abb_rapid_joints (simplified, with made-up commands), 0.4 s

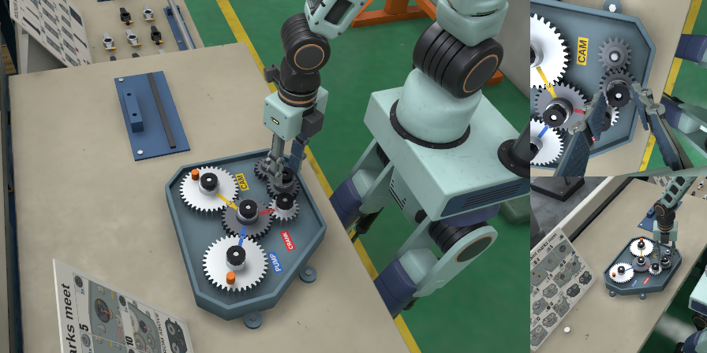R joints -12 9 -19 146 6 26 -127, 298 -32 101, 0 -1 -100, -91 -42 0, 40. Torso joints 405. Base. Camera 605 551 828, -27 -60 -75, -94 34 7
MoveAbsJ [-12.3,8.9,-19.4,145.6,5.8,26.2,-126.8], v10, fine, tool0;
g_MoveTo 40.3;
Set_torso [404.9];
Set_base [0.0,0.0,0.0];

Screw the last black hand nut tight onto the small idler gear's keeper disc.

g_MoveTo 19.2;
